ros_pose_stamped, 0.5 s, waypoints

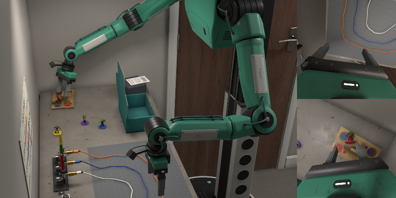R 704 -422 889, 30 17 -94, 50 -87 1, 60. L 476 503 993, 0 0 -100, 0 -100 0, 110. Base. Camera 824 1594 1966, -24 -84 -49, -96 28 1
right_pose: {position: {x: 0.7043, y: -0.4220, z: 0.8887}, orientation: {x: -0.951, y: -0.255, z: -0.169, w: 0.043}}
right_gripper: {position: 0.0596}
left_pose: {position: {x: 0.4764, y: 0.5027, z: 0.9930}, orientation: {x: 1.000, y: 0.000, z: -0.001, w: 0.001}}
left_gripper: {position: 0.1100}
base: {forward: 0.0000, left: 0.0000, turn_left: 0.000}

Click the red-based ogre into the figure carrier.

right_pose: {position: {x: 0.7222, y: -0.4277, z: 0.8563}, orientation: {x: -0.963, y: -0.188, z: -0.190, w: 0.035}}
left_pose: {position: {x: 0.4769, y: 0.5030, z: 0.9926}, orientation: {x: 1.000, y: 0.000, z: -0.001, w: 0.001}}
base: {forward: 0.0000, left: 0.0002, turn_left: 0.000}
